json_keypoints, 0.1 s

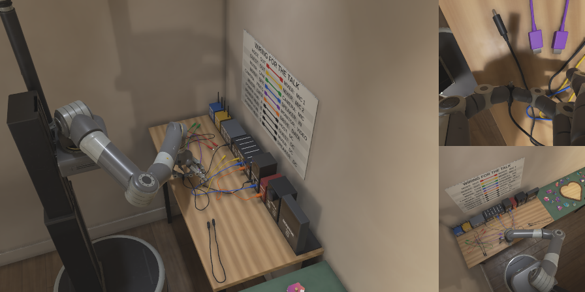R 467 14 39, 6 2 -100, 94 -33 5, 3, tips 0 -16 159, 30 95 176, 0 11 161, -30 108 171. Base. Camera 155 -1349 1382, 26 72 -64, 94 -35 -1
{"arm": {"points": [460.1, 12.0, 158.9, 456.4, 17.6, 38.5, 478.3, 10.0, 39.7], "thumb": [0.0, -15.8, 158.8], "index": [30.3, 95.0, 176.1], "middle": [0.0, 10.7, 160.7], "ring": [-30.3, 107.5, 170.6]}, "base": [0.0, 0.0, 0.000]}

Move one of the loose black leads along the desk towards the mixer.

{"arm": {"points": [458.2, 26.5, 143.8, 455.9, 31.5, 23.5, 474.9, 25.3, 24.5], "thumb": [0.0, 1.1, 148.2], "index": [30.3, 94.7, 176.2], "middle": [0.0, -15.6, 141.5], "ring": [-30.3, 109.1, 169.6]}}
